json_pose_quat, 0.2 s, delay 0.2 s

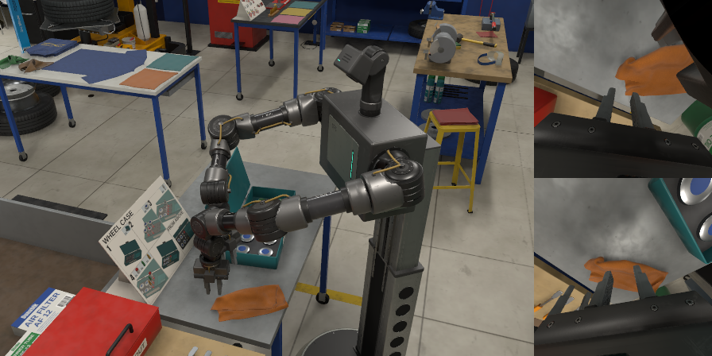R 499 -72 957, -8 15 -98, -87 -49 -1, 36. L 573 18 940, 0 0 -100, -93 37 0, 28. Base. Camera 734 1236 2168, -23 -81 -54, -96 29 -2
{"right": {"position": [0.499, -0.072, 0.957], "rotation": [0.047, -0.859, 0.504, 0.074], "gripper": 0.036}, "left": {"position": [0.573, 0.018, 0.940], "rotation": [0.002, 0.562, -0.827, -0.002], "gripper": 0.028}, "base": [0.000, 0.000, 0.000]}

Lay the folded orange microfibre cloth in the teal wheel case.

{"left": {"position": [0.579, 0.014, 0.942], "rotation": [0.002, 0.601, -0.799, -0.002]}}
